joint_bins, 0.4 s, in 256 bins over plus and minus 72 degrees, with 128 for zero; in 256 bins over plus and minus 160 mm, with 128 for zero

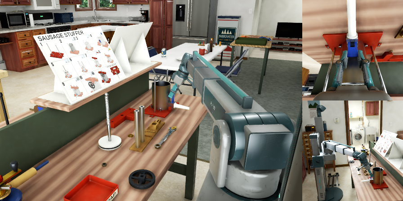R joints 62 90 170 167 21 -79 -63, 520 -704 104, 41 -1 -91, 2 100 -1, 27. Torso joints 637. Base. Camera 48 573 603, 40 -84 -37, -90 -43 0

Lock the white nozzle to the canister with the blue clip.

128 125 128 128 128 131 127 48 128 128 128 128
